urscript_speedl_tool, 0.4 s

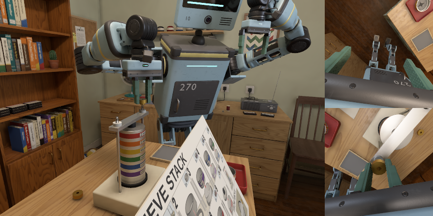R -61 129 608, 0 100 0, -88 0 -48, 27. L 389 -34 880, 0 100 0, -95 0 -30, 110. Base. Camera 421, 0 25 97, 100 -2 0

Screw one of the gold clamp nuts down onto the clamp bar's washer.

speedl(in_tool([-0.003, -0.001, 0.023, 0.00, 0.00, 0.00]), a=5) # right
rq_move(212) # right
speedl(in_tool([0.000, 0.000, 0.000, 0.00, 0.00, 0.00]), a=5) # left
rq_move(0) # left
set_base([0.000, 0.000, 0.000])
